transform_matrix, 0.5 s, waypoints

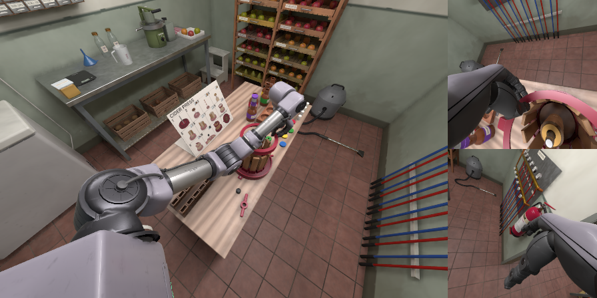R 423 -451 501, 0 0 -100, 100 0 0, 96, tips 15 -12 123, 26 105 124, 5 106 125, -16 106 122, -40 102 103. L 619 401 241, -30 10 -95, -91 25 32, 10, tips 15 -35 124, 22 -60 125, 5 -60 125, -12 -43 56, -28 -40 50. Base. Head 65 54. Camera 190 66 789, 24 53 -81, 91 -42 0
right matrix: 0.000 1.000 -0.001 0.423 1.000 0.000 0.000 -0.451 0.000 -0.001 -1.000 0.501; gripper: 0.096; thumb: 0.015 -0.012 0.123; index: 0.026 0.105 0.124; middle: 0.005 0.106 0.125; ring: -0.016 0.106 0.122; little: -0.040 0.102 0.103
left matrix: -0.266 -0.915 -0.304 0.619 -0.964 0.247 0.102 0.401 -0.018 0.320 -0.947 0.241; gripper: 0.010; thumb: 0.015 -0.035 0.124; index: 0.022 -0.060 0.125; middle: 0.005 -0.060 0.125; ring: -0.012 -0.043 0.056; little: -0.028 -0.040 0.050
base: 0.000 0.000 0.000
head: 1.142 0.946

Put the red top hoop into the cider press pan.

right matrix: 0.000 1.000 0.000 0.423 1.000 0.000 0.000 -0.451 0.000 0.000 -1.000 0.501
left matrix: -0.277 -0.917 -0.288 0.618 -0.961 0.260 0.099 0.402 -0.016 0.304 -0.953 0.208; gripper: 0.000; thumb: 0.019 -0.067 0.108; index: 0.021 -0.045 0.120; middle: 0.005 -0.042 0.115; ring: -0.012 -0.042 0.056; little: -0.027 -0.039 0.051
